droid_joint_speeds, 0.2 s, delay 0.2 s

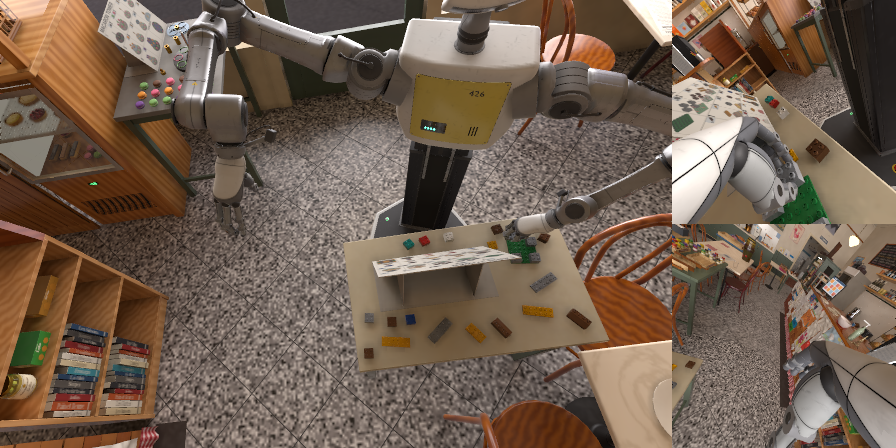R joints 62 112 -55 112 -83 56 -157, 505 -439 556, 0 0 -100, 100 0 0, 104, tips 9 -10 133, 25 112 135, 6 113 135, -11 113 131. L joints -9 81 -70 114 -50 5 64, 177 315 72, 0 0 -100, -26 97 0, 25, tips 15 -30 134, 26 -72 135, 6 -72 135, -11 -45 61. Torso joints 871. Base. Camera 834 -46 1268, -42 -21 -88, -26 96 -11

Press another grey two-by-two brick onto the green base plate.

[0.00, -0.01, 0.00, -0.01, -0.01, 0.01, 0.00, 0.00, 0.000, 0.000, 0.000, 0.000, 0.000, 0.000, 0.000, 0.000, 0.000, 0.000, 0.000, 0.000, 0.02, -0.04, -0.01, -0.04, 0.01, 0.01, 0.00, 0.89, 0.000, 0.000, 0.000, 0.000, 0.000, 0.000, 0.000, 0.000, 0.000, 0.000, 0.000, 0.000, 0.000, 0.000, 0.000, 0.00]
